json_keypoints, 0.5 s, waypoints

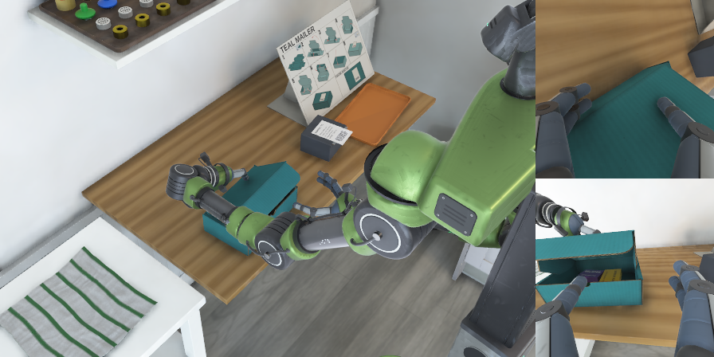R 505 -45 995, 98 22 -4, 22 -98 0, 117, tips 0 -63 146, 12 73 146, -12 70 147. L 697 94 978, 23 -51 -83, -40 -82 40, 92, tips 0 55 145, 12 -54 147, -12 -54 146. Base. Camera -238 852 2221, 50 -49 -71, -70 -71 0
{"right": {"points": [388.3, -70.6, 999.7, 490.5, 22.3, 994.5, 520.2, -111.8, 994.6], "thumb": [0.0, -62.8, 146.0], "index": [11.5, 73.5, 146.5], "middle": [-11.5, 69.9, 146.8]}, "left": {"points": [669.5, 155.5, 1077.8, 673.9, 48.1, 1000.5, 719.3, 140.4, 956.0], "thumb": [0.0, 55.2, 145.5], "index": [11.5, -54.2, 146.6], "middle": [-11.5, -53.9, 146.1]}, "base": [0.0, 0.0, 0.000]}

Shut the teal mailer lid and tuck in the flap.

{"right": {"points": [378.0, -26.8, 1084.4, 478.6, 55.1, 1040.9, 500.6, -74.3, 1046.5], "thumb": [0.0, -64.6, 145.9], "index": [11.5, 64.3, 146.9], "middle": [-11.5, 64.0, 146.7]}, "left": {"points": [668.7, 154.5, 1076.7, 673.0, 47.7, 998.7, 718.5, 139.9, 955.0], "thumb": [0.0, 54.5, 145.2], "index": [11.5, -54.5, 146.7], "middle": [-11.5, -53.6, 146.2]}, "base": [-0.1, 0.0, 0.000]}
